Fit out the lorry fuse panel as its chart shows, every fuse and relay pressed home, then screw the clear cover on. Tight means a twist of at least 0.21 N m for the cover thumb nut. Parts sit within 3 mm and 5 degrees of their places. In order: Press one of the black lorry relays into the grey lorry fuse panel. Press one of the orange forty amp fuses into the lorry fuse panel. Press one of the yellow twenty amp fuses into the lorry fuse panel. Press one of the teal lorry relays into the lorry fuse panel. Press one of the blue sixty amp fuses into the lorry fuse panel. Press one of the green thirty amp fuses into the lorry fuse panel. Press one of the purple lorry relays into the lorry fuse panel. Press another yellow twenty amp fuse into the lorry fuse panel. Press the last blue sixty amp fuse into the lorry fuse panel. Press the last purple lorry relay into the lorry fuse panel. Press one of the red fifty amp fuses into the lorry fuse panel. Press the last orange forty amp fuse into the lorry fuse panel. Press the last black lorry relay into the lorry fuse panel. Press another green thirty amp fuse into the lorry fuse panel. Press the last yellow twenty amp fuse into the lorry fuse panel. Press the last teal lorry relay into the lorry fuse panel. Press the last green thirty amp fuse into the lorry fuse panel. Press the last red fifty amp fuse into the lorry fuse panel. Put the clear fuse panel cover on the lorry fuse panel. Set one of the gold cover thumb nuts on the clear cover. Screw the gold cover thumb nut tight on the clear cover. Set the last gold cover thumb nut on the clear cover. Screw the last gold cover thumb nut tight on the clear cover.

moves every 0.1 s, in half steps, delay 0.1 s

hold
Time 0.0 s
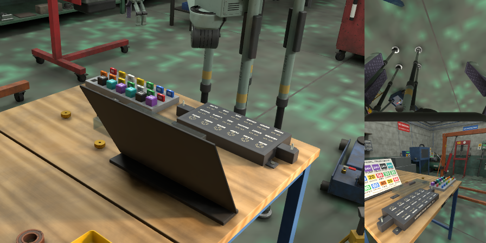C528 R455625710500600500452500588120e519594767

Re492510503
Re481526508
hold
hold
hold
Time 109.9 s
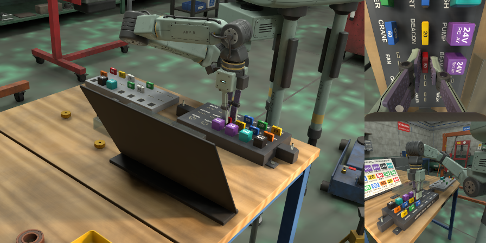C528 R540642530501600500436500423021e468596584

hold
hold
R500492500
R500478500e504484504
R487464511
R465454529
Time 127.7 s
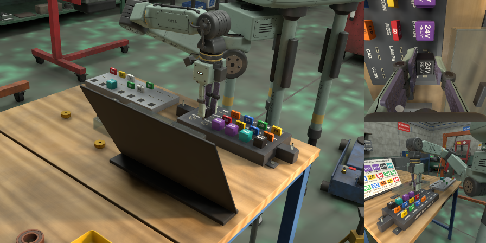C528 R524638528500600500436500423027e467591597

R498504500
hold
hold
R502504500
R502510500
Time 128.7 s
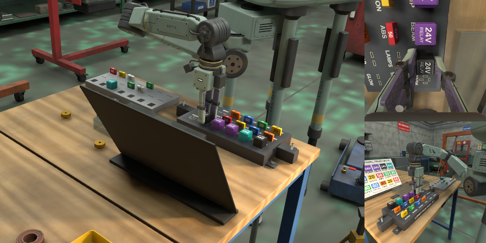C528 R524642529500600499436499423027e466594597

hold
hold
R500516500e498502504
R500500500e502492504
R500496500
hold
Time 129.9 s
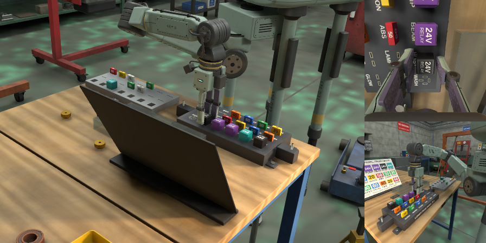C528 R524642528500600499437499422039e466593597

hold
R500492500
R500480500
R491466513
R477458534
R463462556502502500482
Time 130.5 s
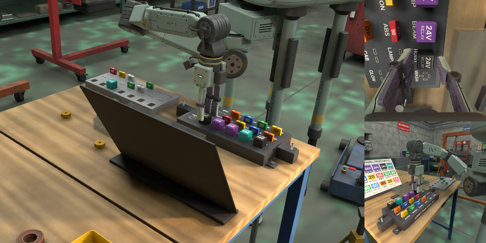C528 R523636531500600499437499422039e466592602

R452478573e488516585
R445492583e489526601
R444498586e494532607
R442500588e511516621
R442500588e530498632
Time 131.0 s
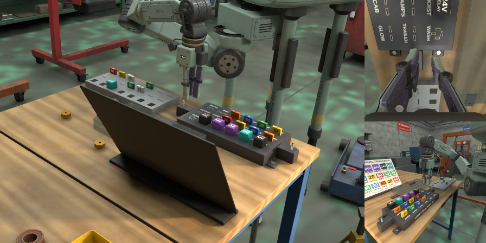C528 R509632551500600499436500423021e465598629

R444500588e542496629
R444502586e552498624
R444502586e561500617
R444500586e568500604
R444502586e573502598
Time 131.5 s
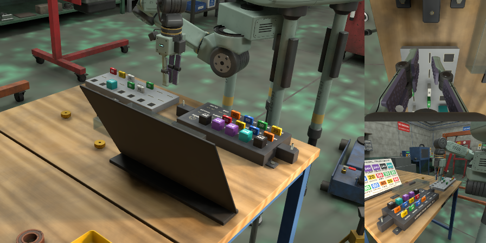C528 R493632575500600500436500423021e479598663

R445508583e578500587
R450518573e571500570
R463526556e559496551
R477530534e543492532
R491528515e521496514
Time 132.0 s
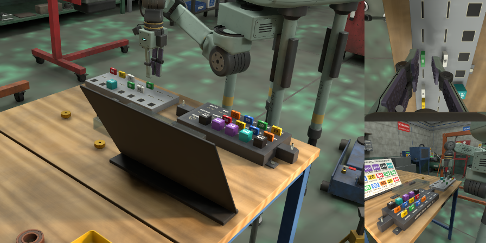C528 R480636594500600500436500423021e496598680

R498518502
hold
hold
hold
R498518500
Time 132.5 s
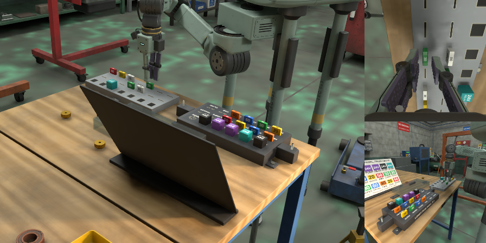C528 R480640595500600500436500423021e497598681

R498532500
R500530500
R502520500
R500510500
R500504500
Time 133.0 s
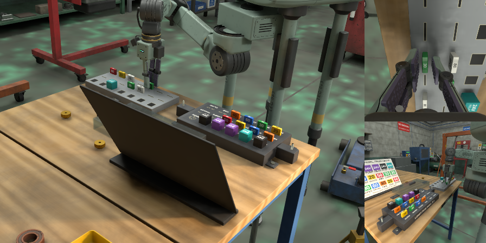C528 R479646595500600500436500423021e496602682

hold
R500500500500500500479
hold
hold
hold
hold
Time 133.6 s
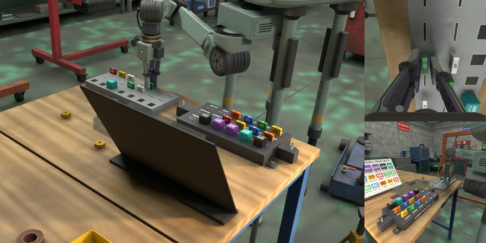C528 R479646595500600500436500423009e496602682

hold
hold
hold
hold
hold
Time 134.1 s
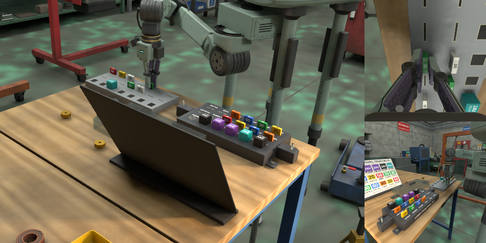C528 R479646595500600500436500423008e496602682

R500498500
R500486500
R502468498e506480495
R509444489e503462486
R520428478e496454476
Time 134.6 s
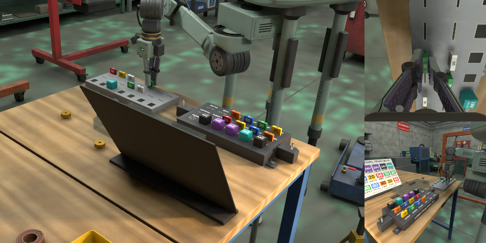C528 R480641594500600500436500423008e497598680

R538434454e486444461
R556456437e475446448
R567478423e452466434
R571494419e432486420
R573500417e429490410
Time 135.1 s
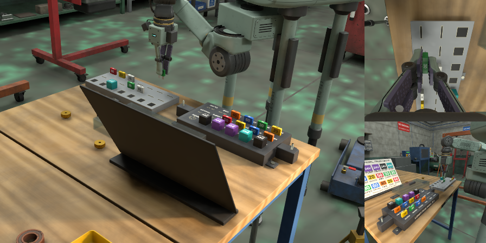C528 R491628582499600501436500423008e491587669

R573502419e428496398
R571502421e427508382
R571502419e434510370
R571502417e449504364
R573500417e459508357
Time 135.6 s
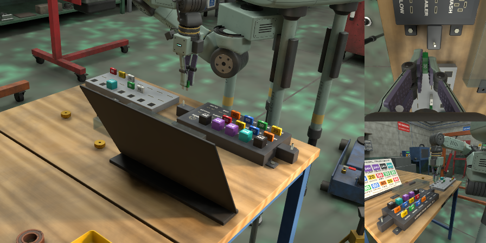C528 R513629558500600501436500423008e471586632

R571506421e473510360
R565514426e486516369
R551528443e495516404
R536540458498498498500e498512440
R518538478
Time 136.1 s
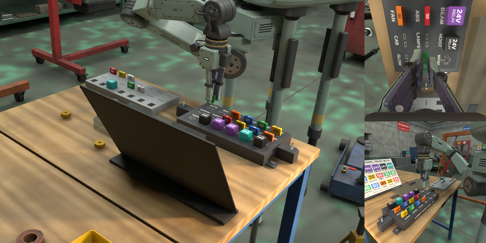C528 R530633539500600501436500423008e468588601

R503528494
hold
R498504502
hold
R500500500
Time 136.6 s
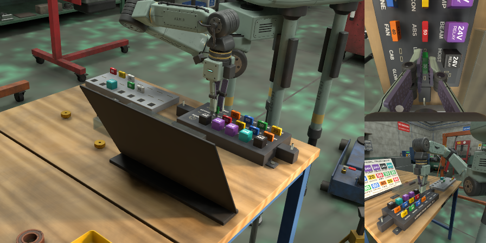C528 R531638538500600500437500422008e467590601

hold
R500506500
R500512500
R500520500
R500528500
R500534500
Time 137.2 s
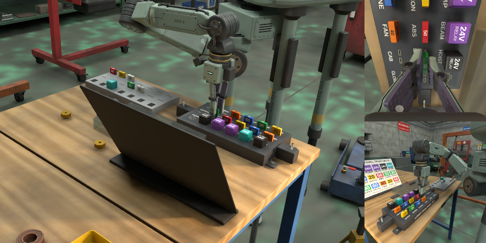C528 R531641537500600500437500422008e466591600

R500540500
R500536500e498508500
R500534500
hold
hold
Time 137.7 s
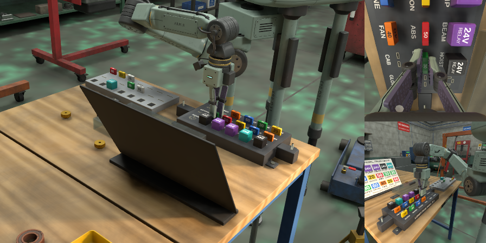C528 R531643537500600499437499423008e466591600

R500516500
R500500500
R500496500
hold
hold
R500496500500500500513
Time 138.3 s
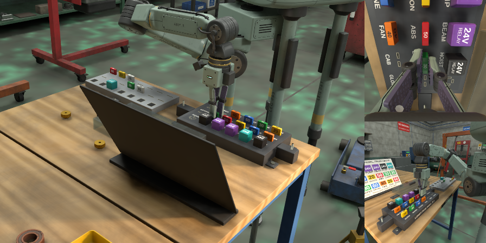C528 R531643537500600500437500423008e466592600

hold
hold
hold
hold
hold
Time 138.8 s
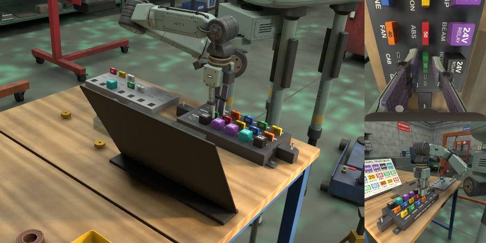C528 R531642537500600500437500423021e466591600

R500492500
R500478500
R489464511
R467456535
R443462557e489514581
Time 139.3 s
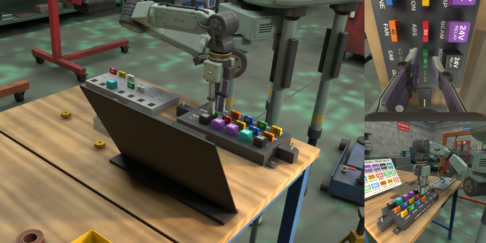C528 R529636539500600500437500423021e466591605

R430478573e485532602
R425494577e490542609
R421500582e508530628
R421500582e529510636
R423500579502500502500e547496638
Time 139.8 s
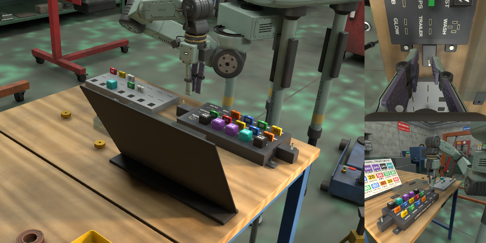C528 R510632559501600499437500423021e466599637

R421502582e559496633
R423502581e567496620
R423500581e576492609
R423500579e577492593
R423500579e571498578
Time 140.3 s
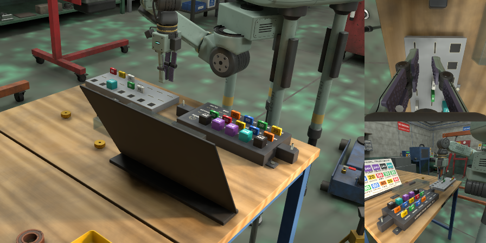C528 R489632580501600499437500423021e484598669

R423500579e570494564
R423500577502502502500e569486554
R421500580e560490543
R421504580e545500532
R423508577e542492524
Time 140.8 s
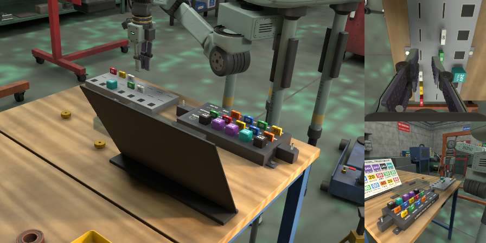C528 R468632602501600500436500423021e501597683

R432514569e532498519
R445526557e515514515
R461534538
R481530516
R496520500
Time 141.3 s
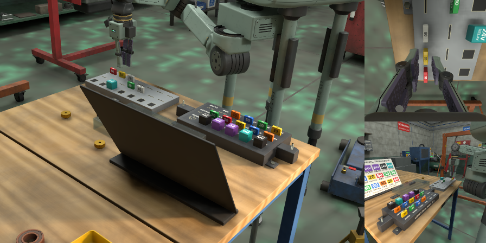C528 R453637616501600500436500423021e505600687

hold
hold
hold
R498516500
R498532502
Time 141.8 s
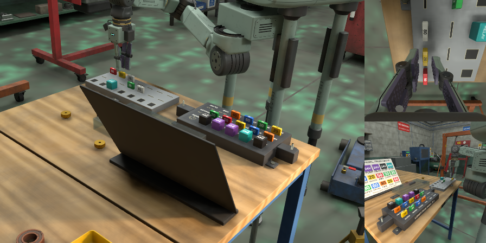C528 R453640616500600500436500423021e505602687

R500532502
R500522500e505506506
hold
R500502500
hold
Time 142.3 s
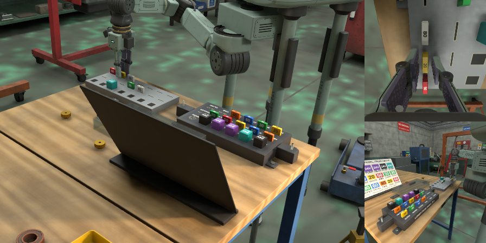C528 R453646617500600500436500423021e505604688

R500500500500500500479
hold
hold
hold
hold
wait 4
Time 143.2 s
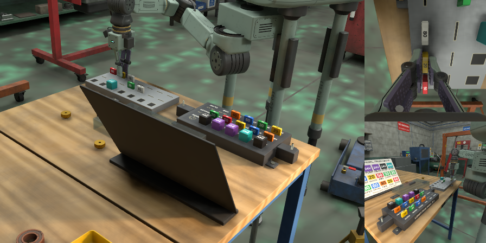C528 R453646617500600500436500423008e505604688

hold
hold
hold
R500492500
R500478500
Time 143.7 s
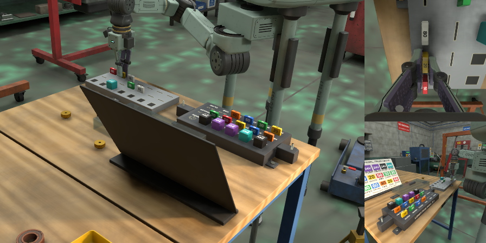C528 R453646617500600500436500423008e505604688

R506458495
R515434487e503464490
R533428471e503454484
R556444453e503458484
R571466441e501464484
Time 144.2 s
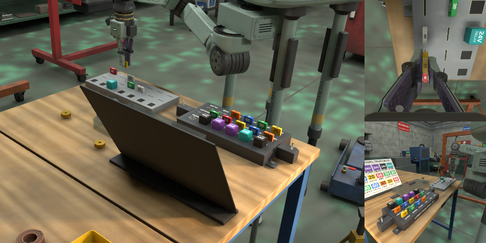C528 R458631612499600500436500423008e505594685

R578486435e497470484
R582498430e478488482
R580502432e464500477
R580502432e463492471
R584502430e452494460
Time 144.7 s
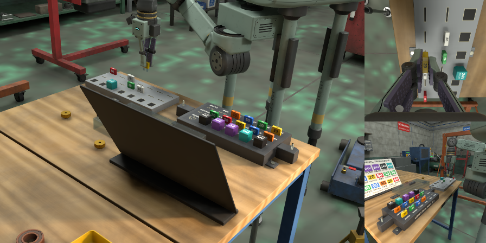C528 R479628595499600501436500423008e500589678

R584502430e454484454
R582502430e451480444
R584500430e431494428
R582502430e417508409
R580502430e427498400
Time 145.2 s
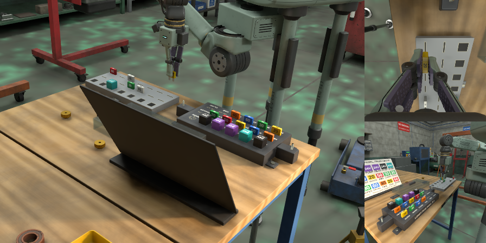C528 R502628576499600501436500423008e484586660

R582500430498498498500e435492385
R582500430e440498371
R584502430e445504356
R582504430e456510349
R582508430e469516342
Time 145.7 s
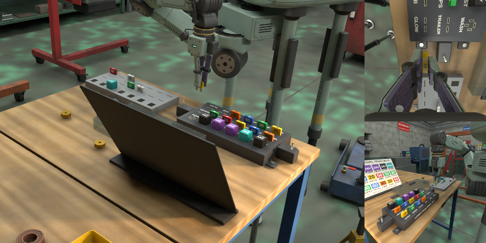C528 R524628558499600500437500423008e469585623

R569520441e481526359
R550536457e491524402
R530540475
R511532491
R502520498
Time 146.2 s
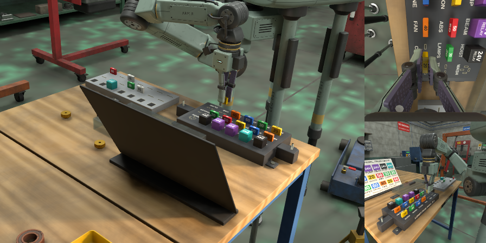C528 R538636546499600500437500423008e468589601

hold
hold
hold
R498506500
R498512500
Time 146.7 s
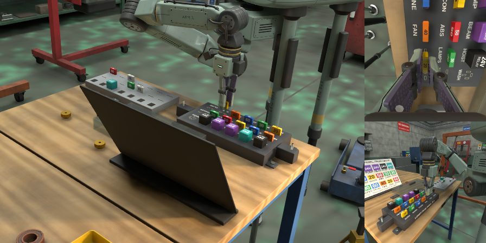C528 R538638546500600500437500423008e467589601

R498522500
R500528500
R500536500
R500540500
R500534500
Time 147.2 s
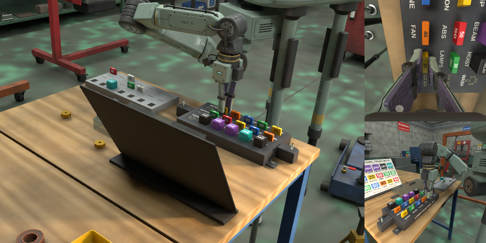C528 R538643546500600499437499423008e466591600

R498534500
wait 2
R498516500
R500500500e499496506
R500496500e502492504
R500496500500500500500
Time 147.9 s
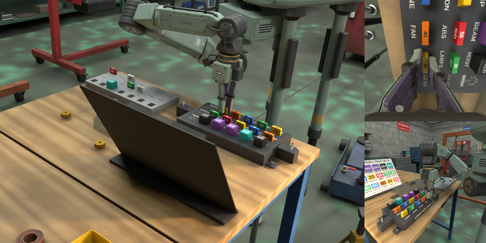C528 R538643546500600500437500423008e466591601

hold
hold
R500496500500500500513
hold
hold
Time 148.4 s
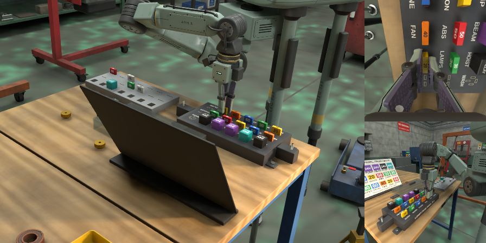C528 R538642546500600500437500423012e466591601

hold
hold
hold
R500492500
R500478500
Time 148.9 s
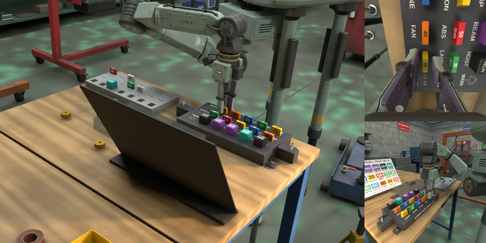C528 R538642546500600500437500423021e467591601

R483464508
R454456522
R427460537
R412480546e483540596
R402494549500500500518e501522624
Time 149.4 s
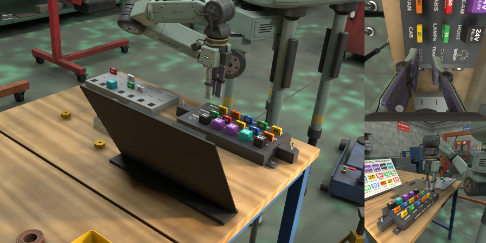C528 R524632553501600499437500423021e463596616

R398500552e517512635
R402502551502500502500e530502626
R400502551e541494619
R400500551e548492606
R398500552e549494592
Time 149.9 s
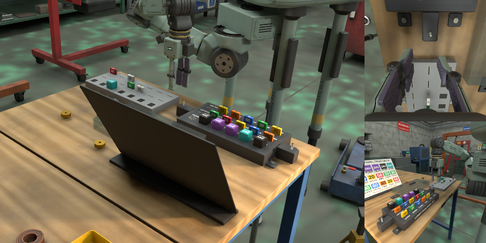C528 R497632567501600500437500423039e471598650

R400500551e549492578
R398500552e542498562
R398500552e541492552
R396502550e530498537
R400502549e527494530
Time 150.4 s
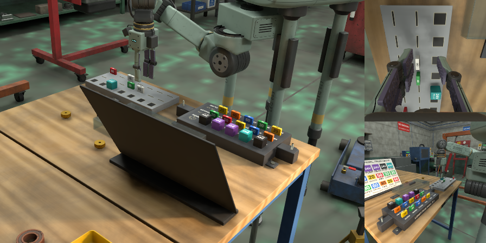C528 R470632580501600500437500423039e482597666

R400504551e526488524
R408510547e516498517
R421520537e501514508
R448526525
R475528512
